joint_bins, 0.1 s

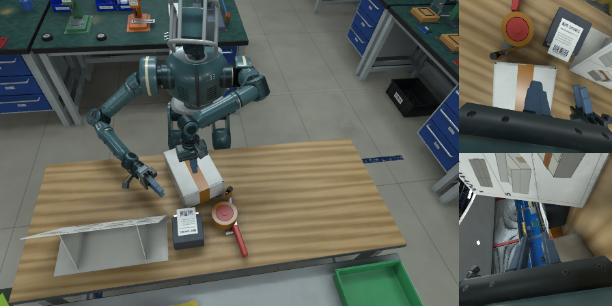R joints 26 55 -43 107 114 -5 -146, 549 -165 115, 74 67 -7, -6 -4 -100, 24. L joints 120 3 -112 76 -69 78 82, 516 -22 219, 24 7 -97, 26 -97 0, 0. Torso joints 335. Base. Camera 1172 9 1167, -61 10 -79, 9 99 5

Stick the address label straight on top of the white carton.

137 128 116 127 126 134 133 57 128 128 128 128 128 128 128 1 128 128 128 128
